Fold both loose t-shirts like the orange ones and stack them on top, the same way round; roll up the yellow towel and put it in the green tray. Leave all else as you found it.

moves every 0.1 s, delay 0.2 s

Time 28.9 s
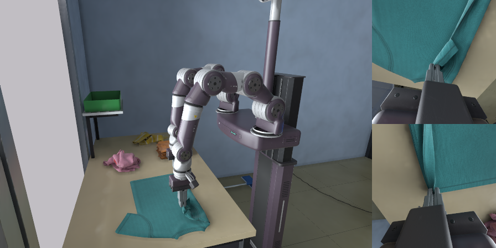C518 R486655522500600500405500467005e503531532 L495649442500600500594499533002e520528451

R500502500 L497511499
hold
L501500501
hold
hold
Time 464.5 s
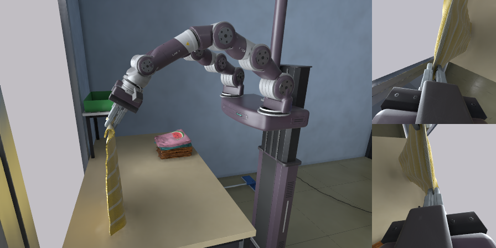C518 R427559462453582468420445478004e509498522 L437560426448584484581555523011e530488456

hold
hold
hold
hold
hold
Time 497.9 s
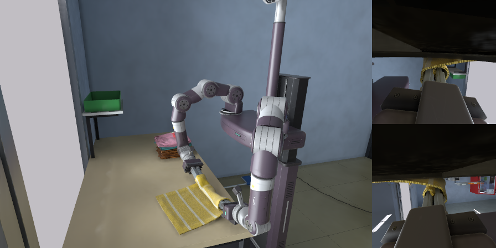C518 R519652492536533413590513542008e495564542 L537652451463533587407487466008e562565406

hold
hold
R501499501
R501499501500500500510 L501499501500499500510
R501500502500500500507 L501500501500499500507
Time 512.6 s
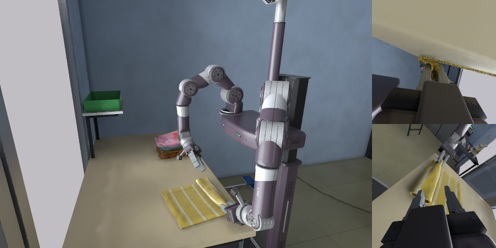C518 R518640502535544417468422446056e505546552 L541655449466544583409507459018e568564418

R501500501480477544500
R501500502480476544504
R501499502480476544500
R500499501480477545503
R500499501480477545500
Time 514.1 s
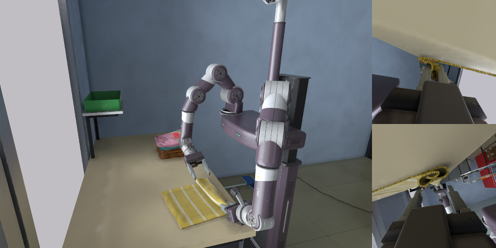C518 R520648497535544417594486532066e514556550 L541655449466544583409507459018e568564418

R502513498499499502500e505514499
R502507499
L501499501
R500499501
hold
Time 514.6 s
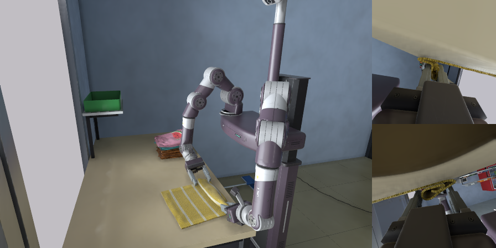C518 R521655495535543417593490535066e515563549 L541655449466544583409507459018e568564418

R500500501500500500496
R501500501500500501500
R501499501500500501496
R501499501499500501496
R501500502499500501496
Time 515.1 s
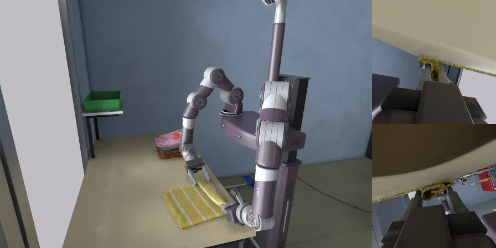C518 R520655495535544417593491534062e515563549 L541655449466544583409507459018e568564418

R501500502500500501496
R501499501500500500496
R501499500500500500496
R500499501500500500496
R500499501500500500496
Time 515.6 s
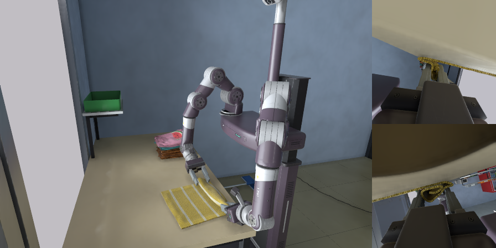C518 R521655495534544417593492535050e516563549 L541655449466544583409507459018e568564418

R500500501499500500496
R501500501499500500496
R501499501500500500496
R501499501500500500496
R500499501500500500496
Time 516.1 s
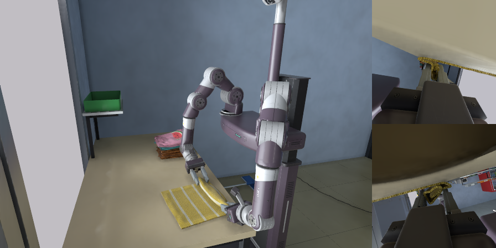C518 R521655495534543417593492535042e515563549 L541655449466544583409507459018e568564418

R500499501500500500496
R500499501500500500496
R501500501500500500496
R501500501500500501496
R501499501500500501496
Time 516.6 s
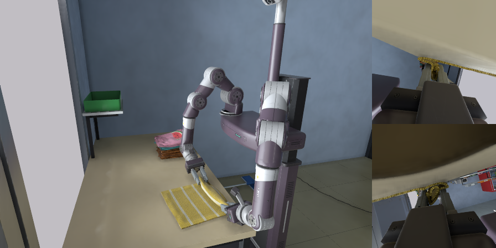C518 R521655495535544417593492535033e515563549 L541655449466544583409507459018e568564418

R500499501500500500496
R500499501500500500496
R500499501500500500496
R501499501500500500496
R501500501500500500496
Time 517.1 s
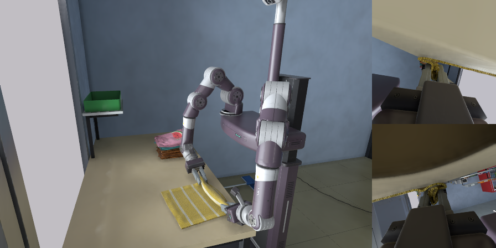C518 R521655495534544417593492535023e516563549 L541655449466544583409507459018e568564418

R500500501500500500496
R500499501500500500496
R500499502500500500496
hold
R501500501500500500496
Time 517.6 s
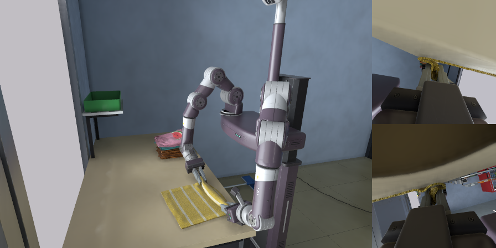C518 R521655495535544417593492535016e515563549 L541655449466544583409507459018e568564418

hold
R501500501500500500505
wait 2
R495488499498501498500 L496488499503499500500
R491477497496501496500 L491478497506499500500
R489473496495501494500 L489474496508499500500
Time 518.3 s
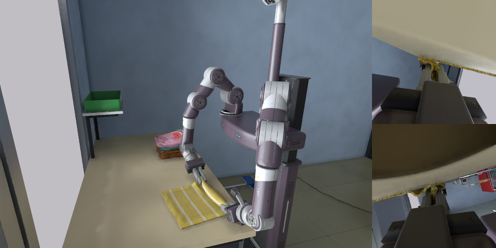C518 R521655495535544417593492535014e515563549 L541655449466544583409507459018e568564418

R489474496494501493500 L489474496509498499500
R486476495494502492500 L486476494510498498500
R484480494495502490505 L484479494511498497500
R482481493495502489500 L483481493511498497500
R482482493495502489500 L482481493511498497500
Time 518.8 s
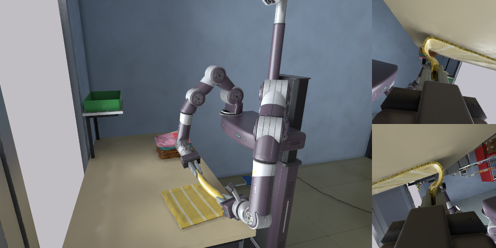C518 R514642492537531412593484533013e512559550 L533642446464531588411516458018e564560417

R483481493495503489500 L482481493512498497500
R483481493494503490500 L483481493512498496500
R483481494494502489505 L483481494512498496500
R484483495497501486500 L485483494512498493500
R490489497506503474500 L491489496515496479505
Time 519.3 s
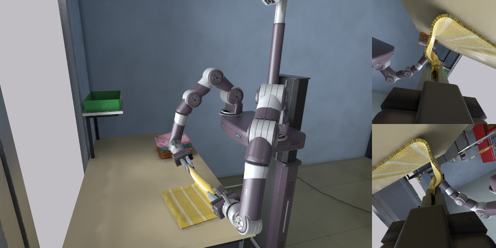C518 R505633488538517409590470532012e509560550 L524633442463517591414530460018e560562416

R497496500515505461500 L497495499518495463500
R501499501520505455500 L501498500520496454500
R501499502521505453500 L501499501520496453500
R500499502521505453500 L501499501520496453500
R500499502521505453500 L501499501520496453505
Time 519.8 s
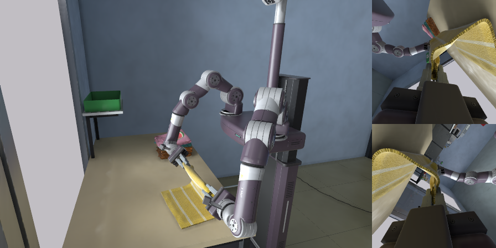C518 R500628486539509408561423519011e505561548 L520628440462508592444577470017e558563415

R500499502521504453500 L501499500519496453505
R500500502521504453500 L501499500519496453500
R501500502521505454500 L501499500519495453505
R501499502521505453500 L501500500520495452500
R500499502521504453500 L501500500520496452500
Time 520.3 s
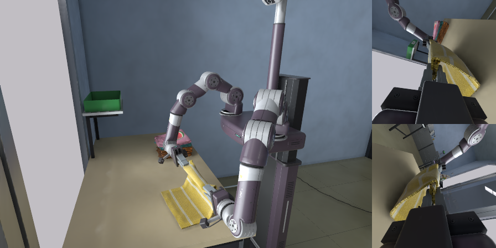C518 R500628486539508408477404482011e501560547 L520628440462508592528596503013e557562413

R500499502521504454500 L501499500519496453500
R500499502521504454500 L501499500519496453500
R501500502520504456505 L501499501519496456500
R501500502513503472500 L501499500512497473505
R501499502505501490500 L501499500504499490500
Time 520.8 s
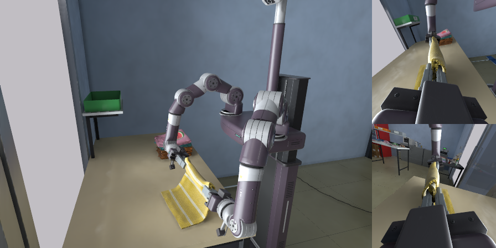C518 R500628486538508408414468461011e498558546 L520628440462509592589532534012e556561411

hold
hold
hold
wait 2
R500500502508502481500 L501499500507498481500
R500500502517504462500 L501499500516497462500
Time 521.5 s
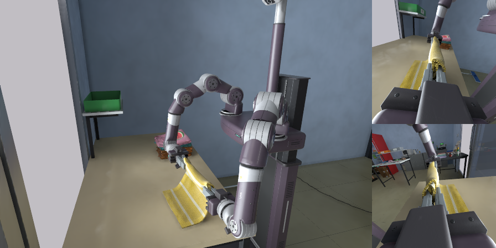C518 R500628486538509408408495461011e497558546 L520628440462508592592505538012e556561411

R501499502521504454500 L501499500519496454500
R501499502521504454500 L501499500519496453500
R501499502520504454500 L501499501520496454505
R501499502520504453500 L501499501520496454500
R500499502520504453500 L501499500520496453500
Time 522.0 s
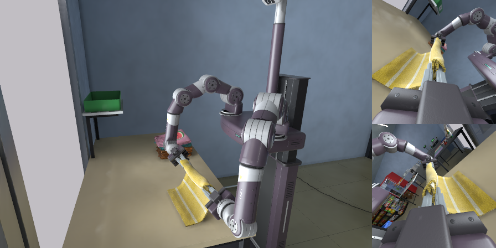C518 R500628486538509408429566477010e496557546 L520628440462509592567434534011e555560410

R501499502521504453500 L501499500520496453500
R501499502521504454500 L501499501520496453500
R501499502521504454500 L501499501520496453500
R500499502520505453500 L501499501520496453500
R500499502520505453500 L501499501520496453500
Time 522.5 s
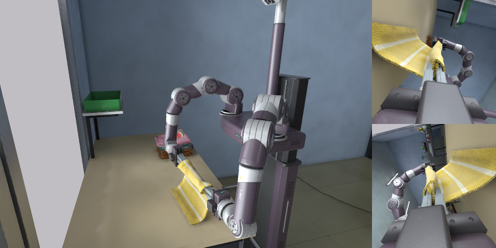C518 R500628486539509408506599512010e494557545 L520628440462509592486401504011e555560409

R501499502521504453500 L501499501520496453500
R502501502520504457500 L502500501518496456500
R507507504515504471500 L507507503511496469500
R512514506511502486500 L512514506503498482500
R515518508509501493500 L515517507499499488500
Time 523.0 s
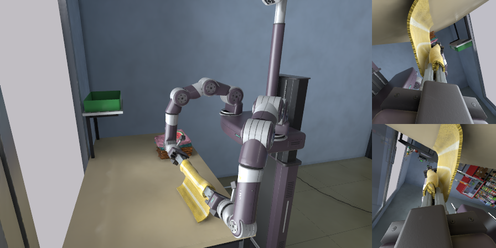C518 R501630487538510408578549538010e493557545 L521630441462510592418450472010e555560408

R516518508509501494500 L516518507498499489500
R515518508509501495500 L516518508497499490500
R515518508509501495500 L515518507497499490500
R515518508509502494500 L515518507497498489500
R515518508509502495500 L516518507498498489500
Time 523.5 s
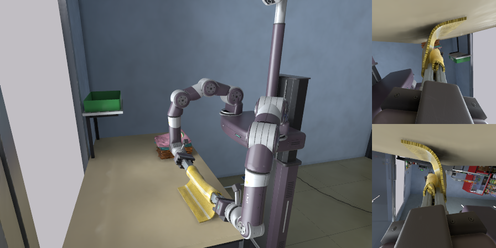C518 R508639490538519409584535542010e493559545 L528639444463519591411465471010e558562407

R515515508509502495500 L515515507498499491500
R515513507508502495500 L514513507497499493500
R514512507507502496500 L514512507497499494500
R514512508507502496500 L515511506497499494500
R514512508508502496500 L515511506497499493500
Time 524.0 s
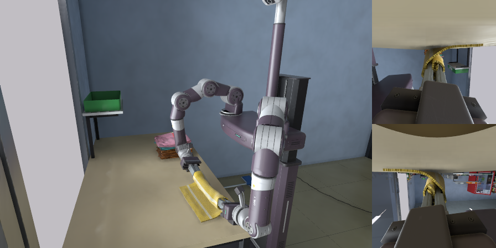C518 R516648493537529412588520543010e494562545 L536648447463529588408478469010e562564406

R513510507507502496500 L513510506497499494500
R508506505 L508506504498499496500
R503502503502500499500
R501501502 L501500500
hold
